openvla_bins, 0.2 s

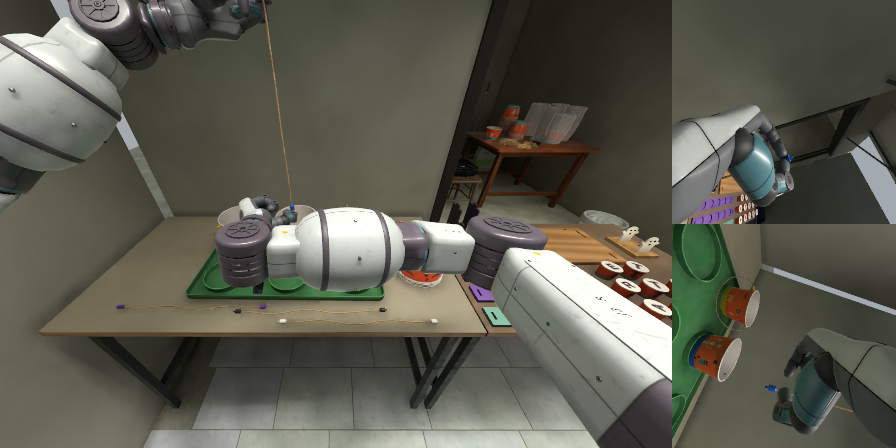R -138 -42 594, 49 -27 83, -84 -40 37, 10, tips 24 37 133, 26 80 135, 8 54 93. L -122 -403 384, 94 -7 -34, -28 44 -85, 0, tips 25 -44 133, 28 -69 136, 9 -56 79. Base. Head 0 35. Camera 1413, 0 -82 -57

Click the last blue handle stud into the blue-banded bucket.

134 124 141 128 128 128 21 128 128 128 128 128 128 128 128 128 128 128 128 128 128 128 0 128 128 128 128 128 128 128 128 128 128 128 128 128 128
